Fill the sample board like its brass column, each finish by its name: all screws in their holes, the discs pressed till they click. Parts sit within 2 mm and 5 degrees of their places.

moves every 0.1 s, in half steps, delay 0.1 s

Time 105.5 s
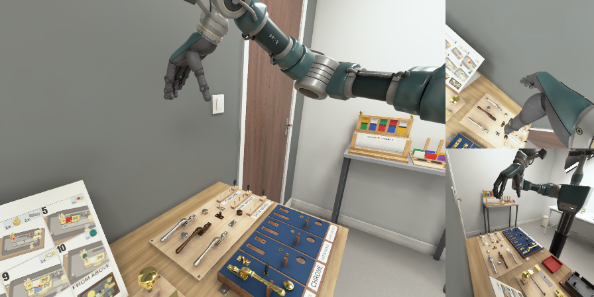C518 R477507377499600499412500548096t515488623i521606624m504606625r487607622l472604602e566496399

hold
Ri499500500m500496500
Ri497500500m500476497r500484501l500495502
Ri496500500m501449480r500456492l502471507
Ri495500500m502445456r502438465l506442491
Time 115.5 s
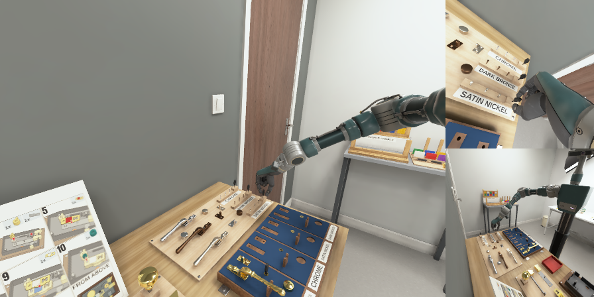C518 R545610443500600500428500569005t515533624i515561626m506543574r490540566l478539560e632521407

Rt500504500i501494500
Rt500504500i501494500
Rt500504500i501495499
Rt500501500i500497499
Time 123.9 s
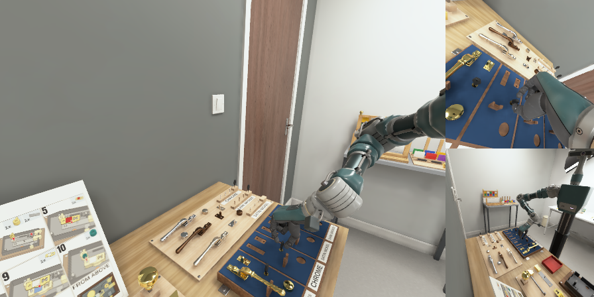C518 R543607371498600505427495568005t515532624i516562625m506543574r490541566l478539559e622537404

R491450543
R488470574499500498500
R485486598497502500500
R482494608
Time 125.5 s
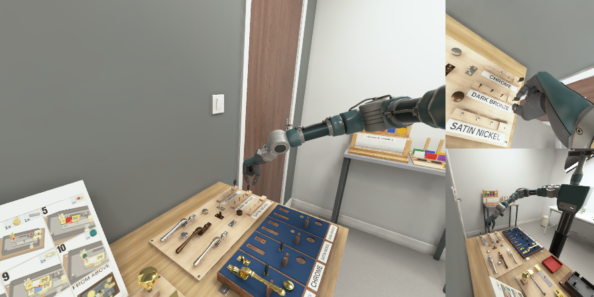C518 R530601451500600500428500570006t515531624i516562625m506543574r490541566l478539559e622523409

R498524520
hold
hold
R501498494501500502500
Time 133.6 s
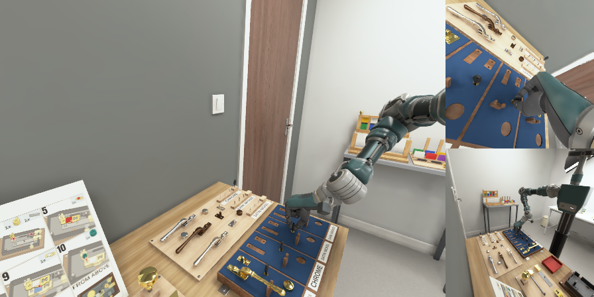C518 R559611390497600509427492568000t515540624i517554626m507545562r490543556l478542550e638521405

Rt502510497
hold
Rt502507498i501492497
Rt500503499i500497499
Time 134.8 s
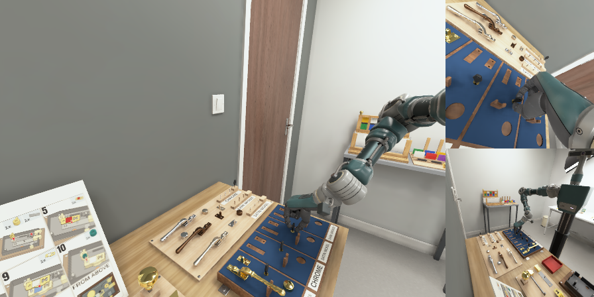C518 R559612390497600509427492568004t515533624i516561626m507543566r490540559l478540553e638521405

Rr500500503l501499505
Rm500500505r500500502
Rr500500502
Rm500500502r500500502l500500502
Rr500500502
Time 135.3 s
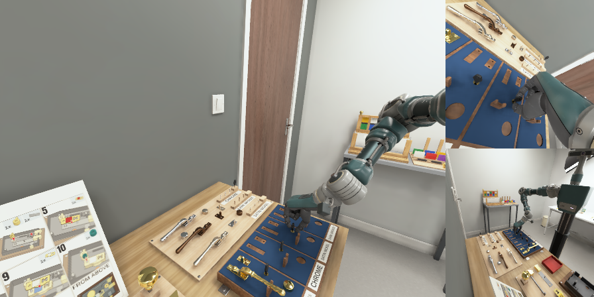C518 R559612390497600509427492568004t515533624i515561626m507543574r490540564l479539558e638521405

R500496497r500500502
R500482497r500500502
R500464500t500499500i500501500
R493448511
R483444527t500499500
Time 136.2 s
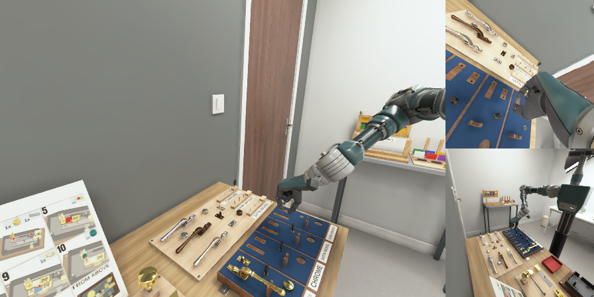C518 R551600404498600507427493568006t515532624i516562626m507543574r490540566l479539559e640515405

R442496597497502500500
R444498595497502500500
R444498595
R444498595499500498500e448514512
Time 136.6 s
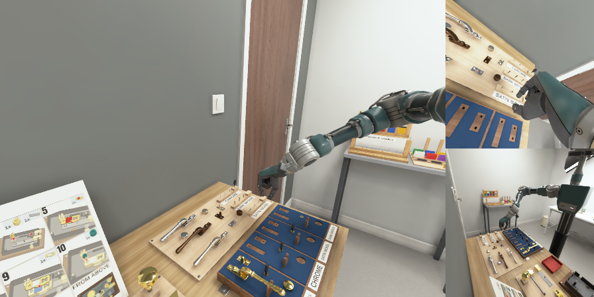C518 R539600424498600504427496569006t515532624i516562626m507543574r490540566l479539559e632519407

R444498595497502500500
R442496597
R445498594500502500500
R445498591499500498500
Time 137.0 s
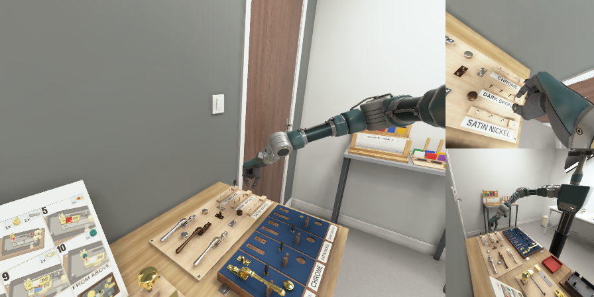C518 R526600445499600502428498569006t515532624i516562626m507543574r490540566l479539559e618523409

R449500583
R457506571500502500500
R472518548500502500500
R487528526
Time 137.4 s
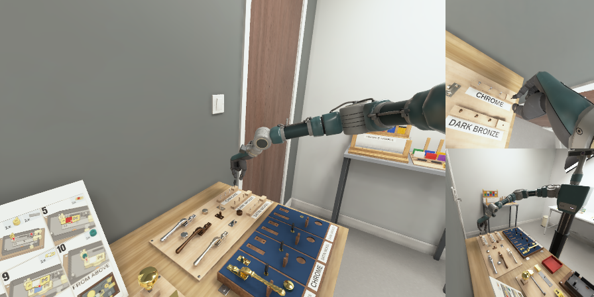C518 R516601462499600500428500570006t515532624i516562626m507543574r490540566l479539559e603527408

R496522508
hold
hold
hold
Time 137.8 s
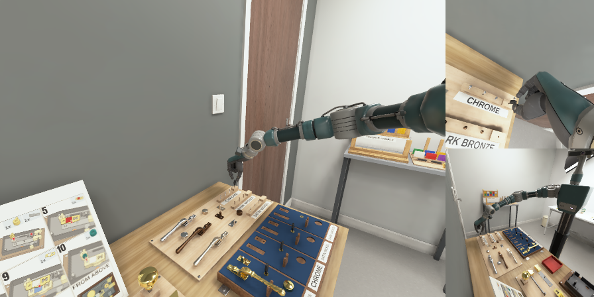C518 R515604465500600500428500570006t515532624i516562626m507543574r490540566l479539559e600529408

R502498496
R502500496
R502510496
R500522497
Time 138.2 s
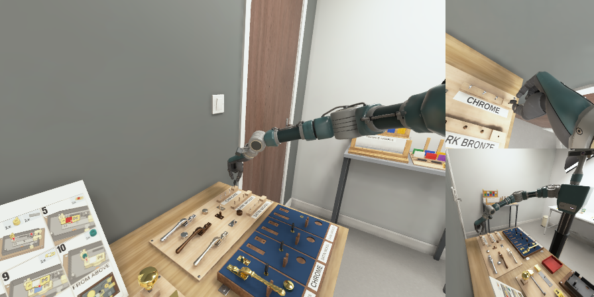C518 R515605465500600500428500570006t515532624i516562626m507543574r490540566l479539559e600529407

R500524497
R503520497
R502510496
R502502496
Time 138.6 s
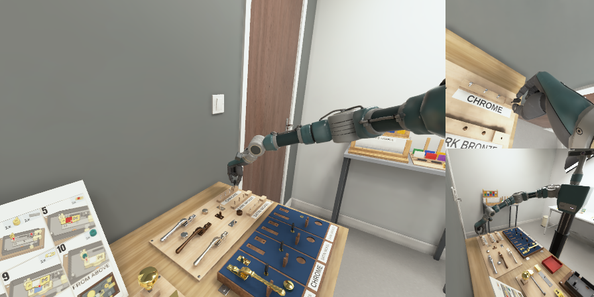C518 R515610465500600500428500570006t515532624i516562626m507543574r490540566l479539559e598532407

hold
Rt500503500i500496500
Rt500505500i500494500
Rt500505500i500494500
Rt500505500i501493500
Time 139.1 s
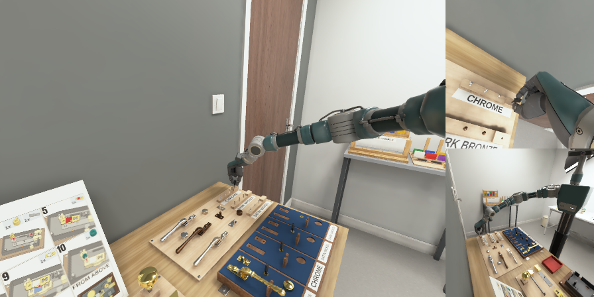C518 R515610465500600500428500570001t515535625i516558626m507543574r490540566l479539559e598532406

Rt500505500i501494500
Rt500505500i501495499
Rt501504498i501494498
Rt501508497i501491497m500500497r500500497l500501498
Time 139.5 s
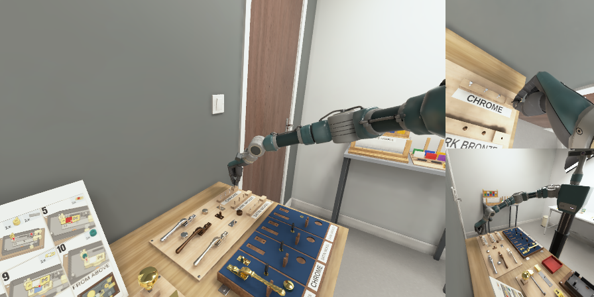C518 R515610465500600500428500570000t515538625i516554626m507543574r490540566l479539559e598532407

Rt501510496i502488496l501500497
Ri502489496m500500497r500500497l501501497
Rt501511496i502489496m500500497r500500497l501501497
Rm500500497r500500497
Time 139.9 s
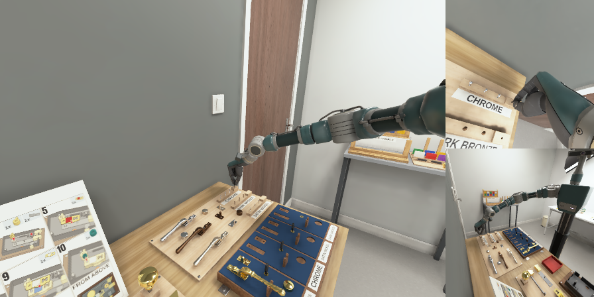C518 R515610465500600500428500570000t515538624i517553626m507543571r490540563l479539556e598532407

Rm500500497r500500497l500500498
Rm500500497r500500497l500500498
hold
Rm500500497r500501497l500501498
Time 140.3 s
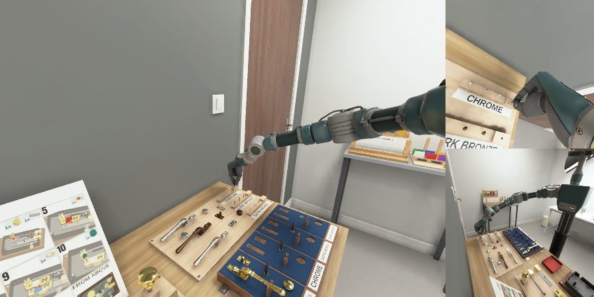C518 R515610465500600500428500570000t515538624i517553626m507544567r490540559l479540553e598532407

R502496493
hold
Rm500501498r499501499l500501499
R502498496
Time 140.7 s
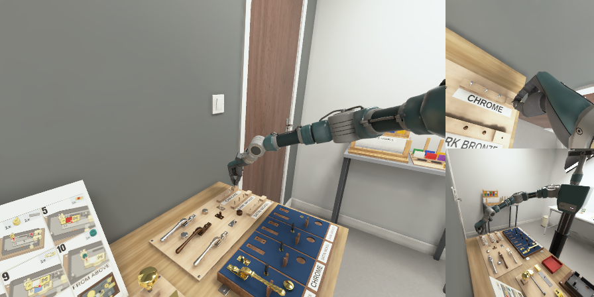C518 R515610465500600500428500570000t515538624i517553626m507544564r490541557l478541552e599531407

hold
R502490496m500501499r500502499
R501476494
R503456495e512476508
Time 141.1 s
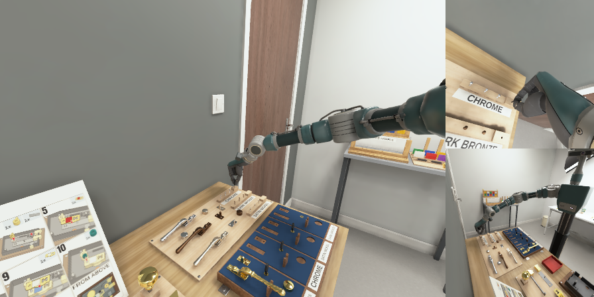C518 R515608465500600500428500570000t515538624i517553626m507545562r490543556l478542551e599531407

R508438491
R524434475
R544442453
R566460436
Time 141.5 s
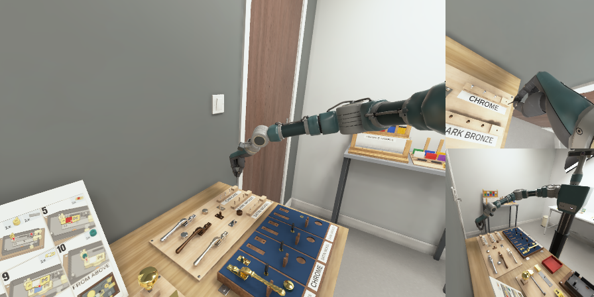C518 R520596461499600500428499570000t515538624i517553626m507545562r490543556l478542551e610523410

R579480425
R582496420
R582500420
R581500419
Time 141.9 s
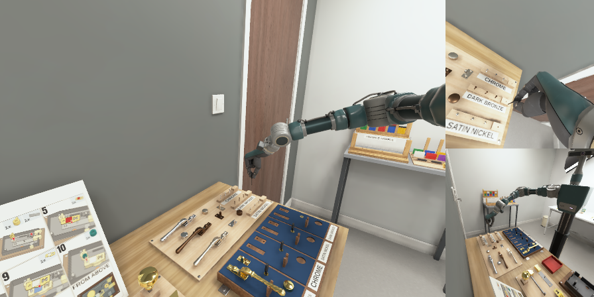C518 R536593445499600501428499570000t515538624i517553626m507545562r490543556l478542551e630517408

R581502419
R583502419
R582502420
R582500420
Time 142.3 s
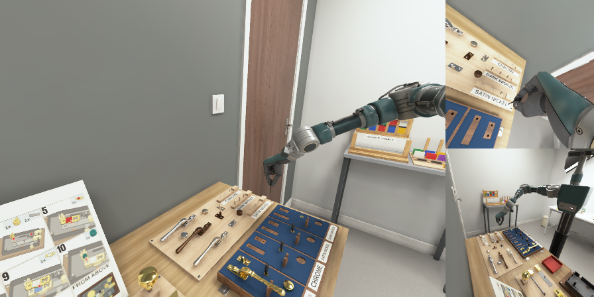C518 R553593429499600501428499570000t515538624i517553626m507545562r490543556l478542551e645509403

R580500421
R577502427t502510497
R568504434e546470470
R549514449e526482481
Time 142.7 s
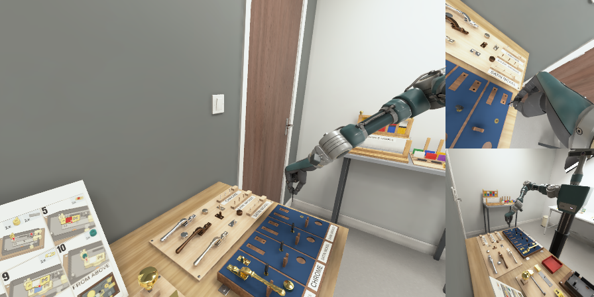C518 R569594414500600501428499570000t515538624i517553626m507545562r490543556l478542551e656500397

R526528471e503498497
R511534488e494510505
Re497510503
hold
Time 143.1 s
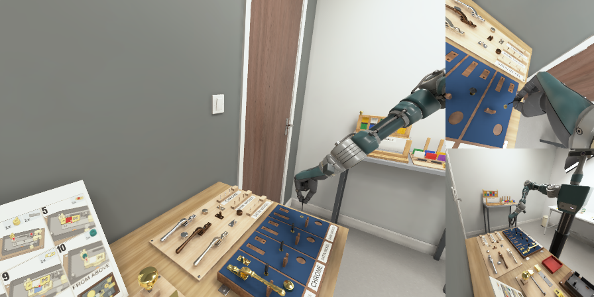C518 R572599411499600500428499570000t515538624i517553626m507545562r490543556l478542551e657501397

hold
hold
hold
R500500497
R500502500
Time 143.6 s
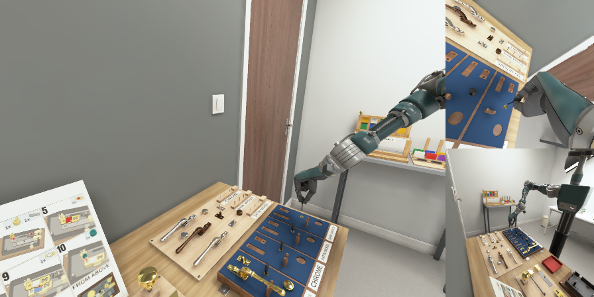C518 R573599410500600500428499570000t515538624i517553626m507545562r490543556l478542551e656501397

hold
hold
hold
R505506493510496502500
R511514491517494505500
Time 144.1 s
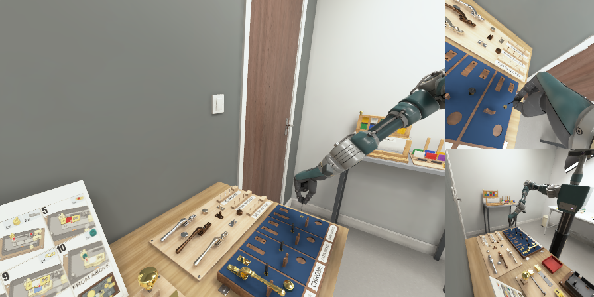C518 R573599411500600501428499570000t515538624i517553626m507545562r490543556l478542551e656501397

R509518492
R503516495504498502500
R500514497
R500512497
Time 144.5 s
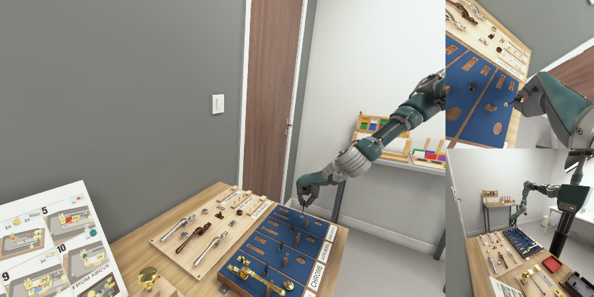C518 R574603410497600508426493567000t515538624i517553626m507545562r490543556l478542551e655502398

R499510498
R499510498
hold
hold
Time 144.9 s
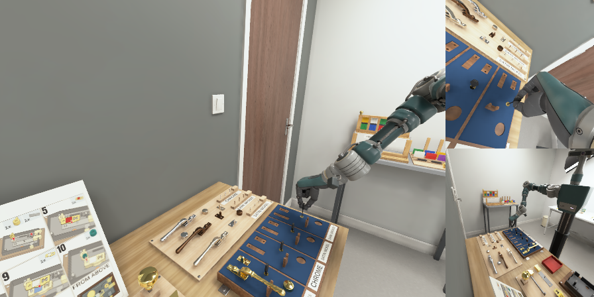C518 R574606410497600508426493567000t515538624i517553626m507545562r490543556l478542551e654503398

R500498497
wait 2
R500502497
R500506497
hold
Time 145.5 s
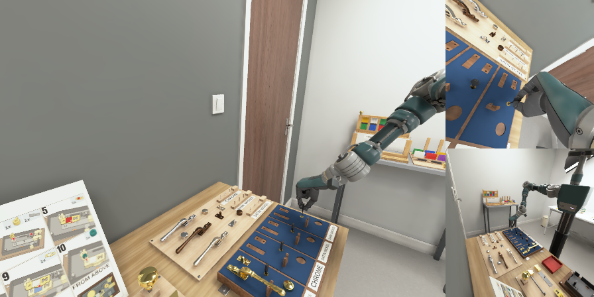C518 R574606410497600508426493567000t515538624i517553626m507545562r490543556l478542551e654504399

hold
Rt502511496
hold
hold
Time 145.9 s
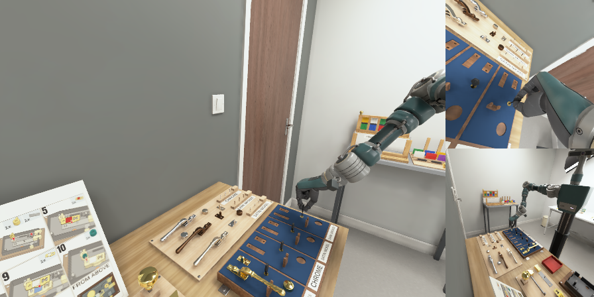C518 R574607410497600508426493567000t515538624i517553626m507545562r490543556l478542551e654504399

R500504497
R500512497
R500516497
R500518497
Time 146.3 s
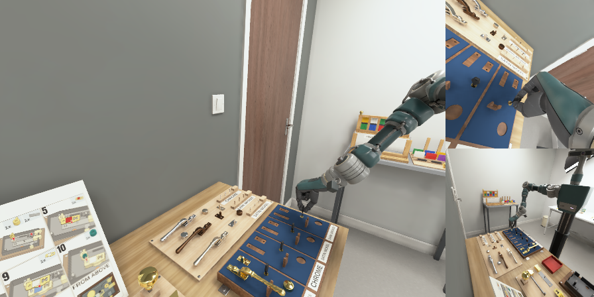C518 R574609410497600508426493567000t515538624i517553626m507545562r490543556l478542551e652505399

R500514497
R500510497
R500508497
R500506497
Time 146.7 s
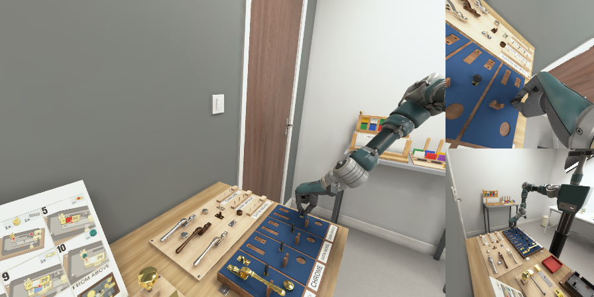C518 R574611410497600508426493567000t515538624i517553626m507545562r490543556l478542551e651506400

hold
R500502497
hold
hold
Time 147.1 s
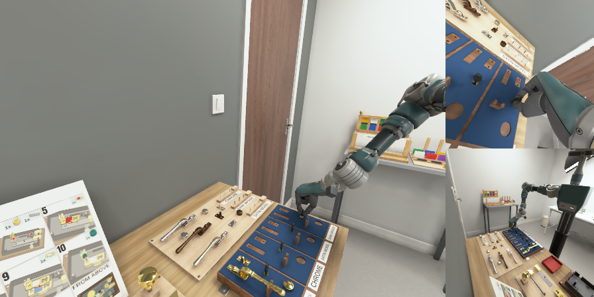C518 R574612410497600508426493567000t515538624i517553626m507545562r490543556l478542551e651507400

Rt502508498i501492498
Rt500503499i500497499
Rt500499500i500501500
Rt500499500
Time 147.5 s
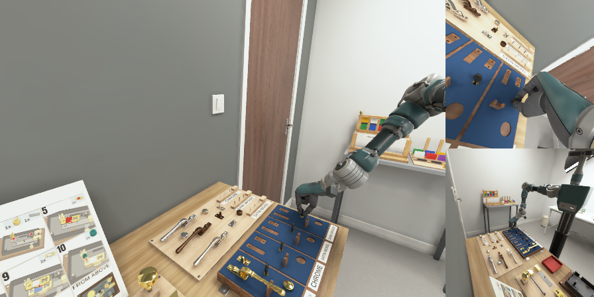C518 R574612410497600508426493567000t515538624i516554626m507545562r490543556l478542551e651507400

Rt500498500i500502500
Rt501498500i500502500
Rt500494500i499507500m500500502r500499501l500499501
Rt500495500i499506499m500497504r500499502
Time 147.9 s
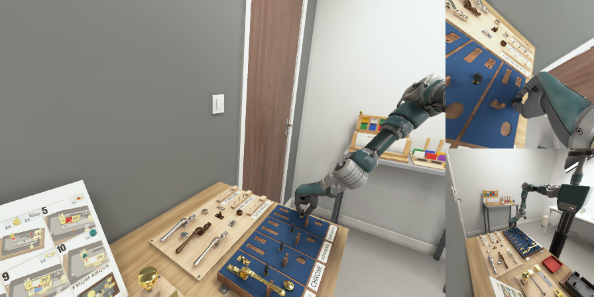C518 R574612410497600508426493567002t515534624i516557626m507545563r490543556l478542551e651507401

Rt500498500m500497506r500498506l501498505
Rm500500505r500499504l500499503
Rt500501500m500500504r500497504l501499506
Rr500499505
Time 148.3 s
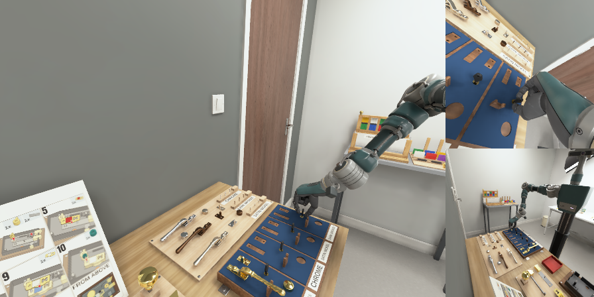C518 R574612410497600508426493567005t515532624i516561625m507544569r490541561l478540556e651507401

Rm499500502l501499504
Rm499500502r500501503l500500502
Rm500500502
R500496497m500500502
R500484497m500500502
